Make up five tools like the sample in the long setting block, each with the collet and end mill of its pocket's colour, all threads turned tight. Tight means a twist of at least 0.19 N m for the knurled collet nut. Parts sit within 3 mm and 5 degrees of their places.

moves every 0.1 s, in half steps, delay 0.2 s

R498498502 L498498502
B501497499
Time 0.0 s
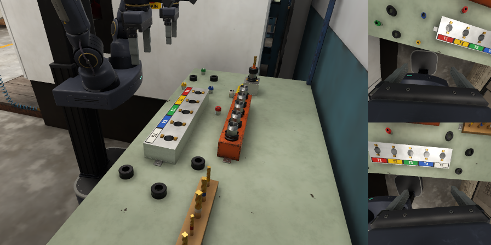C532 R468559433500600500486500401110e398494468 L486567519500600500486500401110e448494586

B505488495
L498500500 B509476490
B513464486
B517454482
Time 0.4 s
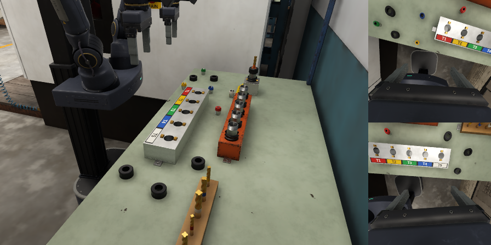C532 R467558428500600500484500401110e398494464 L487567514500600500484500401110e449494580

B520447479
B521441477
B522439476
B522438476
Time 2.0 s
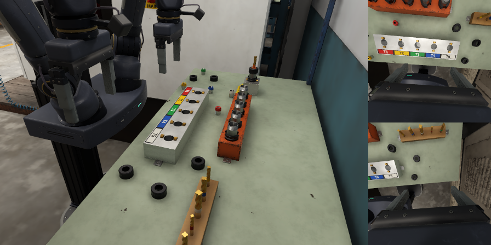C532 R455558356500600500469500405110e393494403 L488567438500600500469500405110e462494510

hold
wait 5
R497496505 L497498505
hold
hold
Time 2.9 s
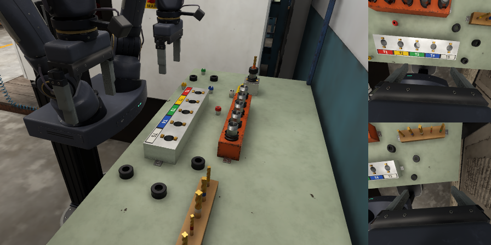C532 R455558356500600500469500405110e393494403 L488567437500600500469500405110e462494510

hold
R511504512500500500460 L512504508500500500460
R527510523500500500460 L528510515500500500460
R551520538500500500460 L552520526500500500460
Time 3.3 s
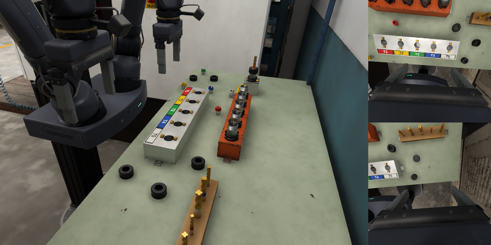C532 R456559356500600500468500405110e393494403 L489567438500600500468500405110e462494510

R568526549 L571526534500500500460
R580532559500500500460 L583532538500500500465
R582534560500500500468 L588532539
R586534562 L590534540
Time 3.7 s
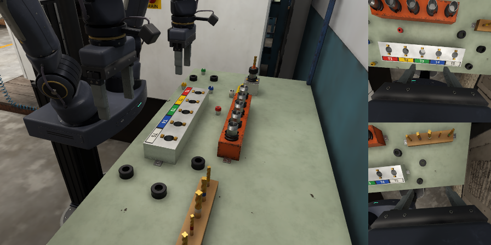C532 R469564366499600501468500405070e402493403 L503573444500600500468500405057e467496511

R584534562 L590534540
R584534562500498498500 L590534540
R582534560 L588534541500498498500
R584534560 L588534541
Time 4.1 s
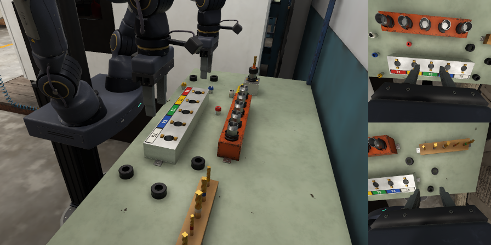C532 R488572378499600500469500405051e417493406 L522580452499600501468500405051e476500511

R584534558 L588534539
R584534560 L588536539500500500500
R584534560 L583540538
R584534560 L570546530
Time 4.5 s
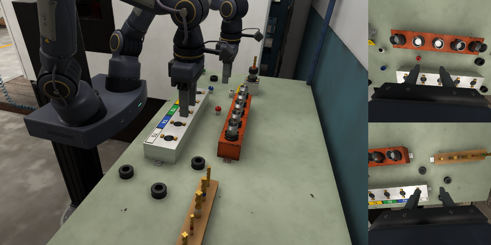C532 R506580391499600500469500405051e434497410 L541588460500600500469500405051e486507510

R584536560 L554548523
R581536557e579542535 L530538514
R577538555 L512526508
R568546549 L500512502
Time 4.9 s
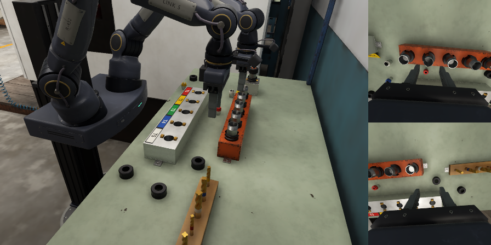C532 R525588403499600500469500405051e451504416 L554598465499600500469500405051e494514509

R553550538
R531544522
R512528510
R501514504
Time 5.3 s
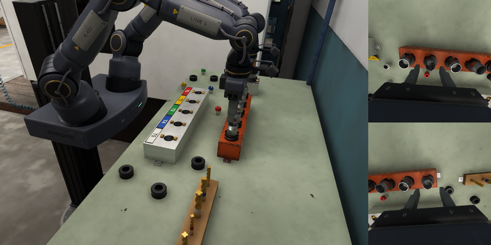C532 R536598411499600500469500405051e463513421 L554600465500600500469500405051e494515509

R498504500
L498500500
hold
hold
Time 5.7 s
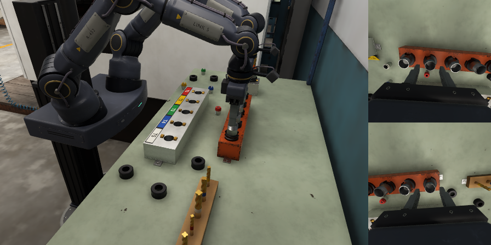C532 R537600412500600500469500405051e463514421 L554600465500600500469500405051e494515509

hold
R498498498 L498498498
hold
hold
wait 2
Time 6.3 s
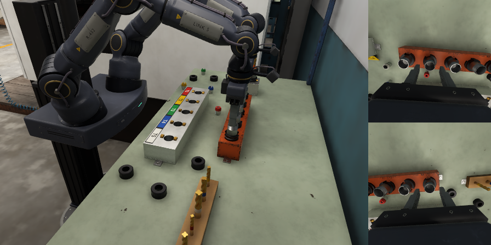C532 R537600411500600500469500405051e463514421 L554600465500600500469500405051e494515509

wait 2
R498500500500494500500 L498498500500494500500
R498504500500488500500 L498500500500488500500
R498510498500480500500 L498502500500480500500
R498518498500474500500 L498504500500472500500
R498530500500480500500 L496504501500468500500
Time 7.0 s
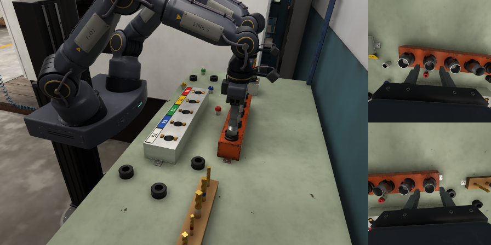C532 R537600411500600500475500403051e464514420 L554600465500600500475500403051e494515508

R496538503 L496506499500468500500
R496532501 L498508500500466500500
R498520500 L498512500500468498500
L498522500500478498500
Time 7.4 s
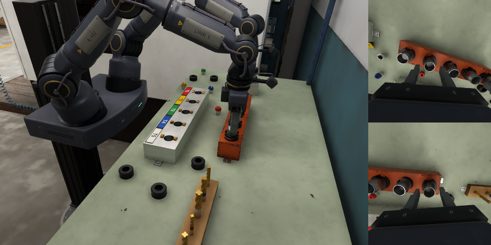C532 R537607411499600500486500401051e466516419 L554601465499600500498500400051e494515506

L498532500500490500500
R498498500 L498530500
L498520500
hold
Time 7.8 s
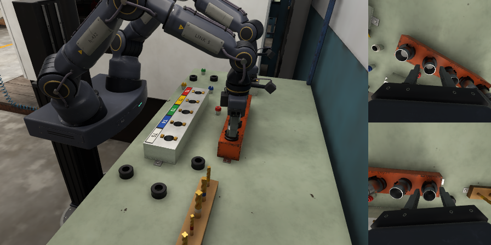C532 R537609411500600500486500401051e466517419 L554607465500600500512500401051e495516505

hold
hold
R498498500500500500460 L498498500500500500460
R498498500500500500460 L498498500500498500460
R498498500500500500460 L498500500500498500460
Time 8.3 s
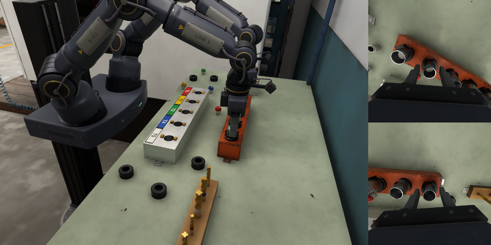C532 R537609411500600500486500401051e466517419 L554609465500600500512500401051e495517505

hold
R498500500500500498460 L498498500500502500460
R498500500500500498468 L498498500500502500468
hold
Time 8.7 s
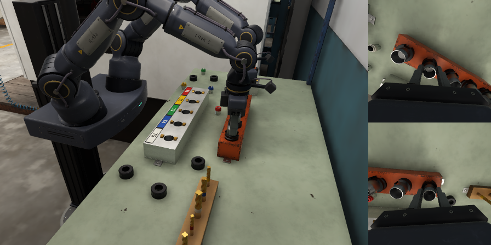C532 R537609411499600500486500401032e466517419 L554609465499600500513500401032e495517505

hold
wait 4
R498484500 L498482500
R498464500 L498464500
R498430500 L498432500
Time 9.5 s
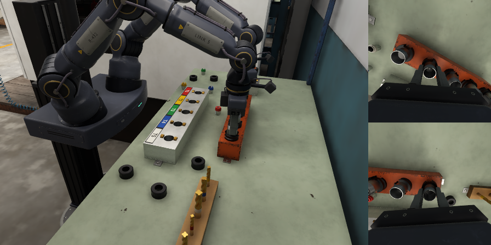C532 R537609411500600500486500401032e466516419 L554609465499600500512500401032e495517505

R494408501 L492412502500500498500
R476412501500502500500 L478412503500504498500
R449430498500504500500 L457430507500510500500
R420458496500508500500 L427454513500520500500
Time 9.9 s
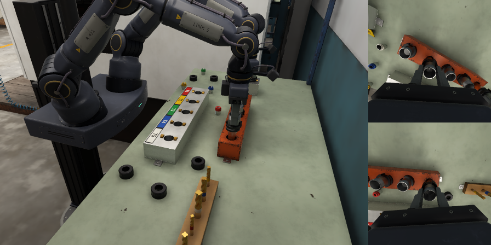C532 R536595411500600500486500401032e460511419 L553595465500600500512500401032e490511507

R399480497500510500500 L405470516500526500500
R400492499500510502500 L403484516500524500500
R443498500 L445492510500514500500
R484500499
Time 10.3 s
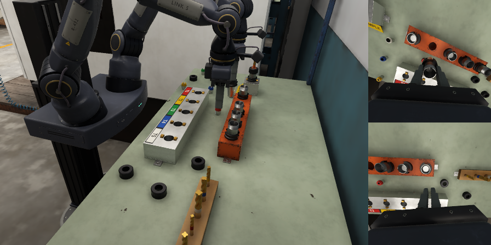C532 R519587411501600500480500402000e443499417 L537587467500600500497500400032e479501516

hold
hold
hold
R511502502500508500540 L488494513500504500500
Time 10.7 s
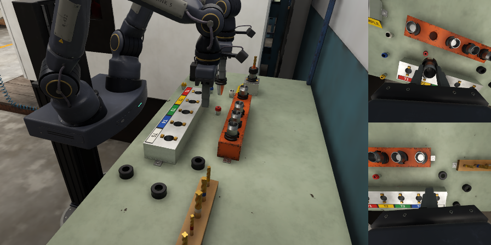C532 R515587410500600500479500402000e442499417 L534587468500600500493500400032e478501517

R531508502500516500540 L477494527500508500500
R560518504500530500540 L464494551500512500500
R581528506500540500540 L449494568500516500500
R583540505500542500540 L438496583500522500500
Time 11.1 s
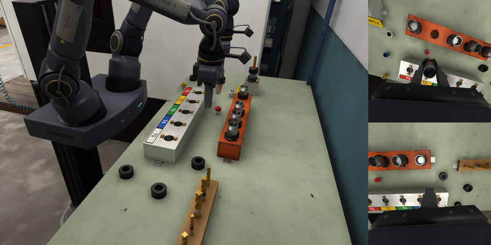C532 R519588411499600500471500404000e448502419 L531586472500600500489500401032e475498522

R568544504500534498539 L435502581500522500500
R541540502500522498500 L443514569500518500500
R516528501500510498500 L458526552500514502500
R504514497 L476530530
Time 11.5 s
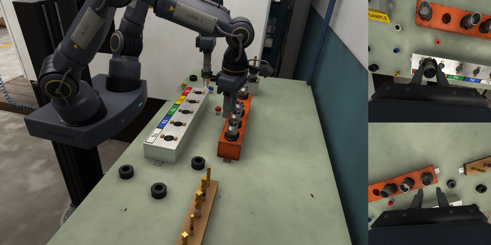C532 R535597412499600500446500416048e463513422 L518587488500600500474500403032e464494536

R500504498 L490524512502504500500
L496510501
L496500499500500500500
L498496498
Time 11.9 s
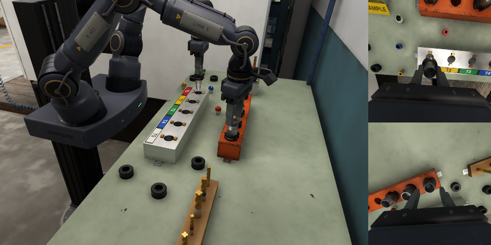C532 R537600411500600500444500417051e464514422 L514594494500600500469500405032e463494537

hold
hold
hold
hold
hold
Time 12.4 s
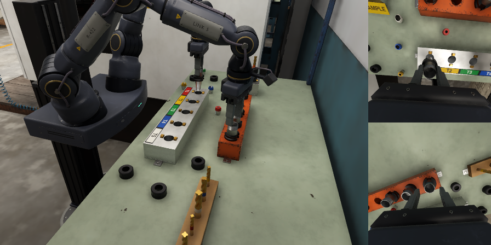C532 R537599411500600500444500417051e464514422 L514594494500600500469500405032e463494537

hold
R498508498500498500500 L498506500500502500500
R498518498500496500500 L500520498
R498532498500496500500 L500538498500502500500
R498540500 L498548500
R498534500 L496546503
R498520500 L498538500
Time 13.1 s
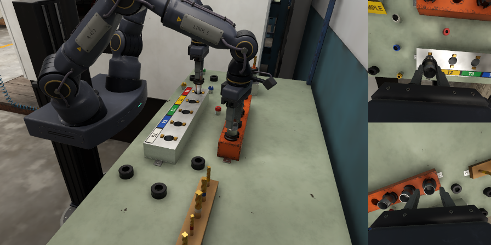C532 R537604411500600500446500416051e465516422 L514600493500600500468500405032e467495534

R498508500 L498524500
L498514500
L498504500
hold
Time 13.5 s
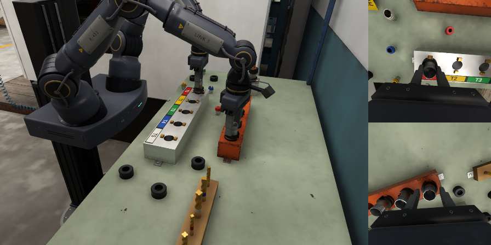C532 R537609411500600500446500416051e466517422 L514608494500600500468500405032e471497532

hold
R498498498500500500460 L498500500500500500515
R498498498500500500460
R498498500500500500460
R498500500500500500460
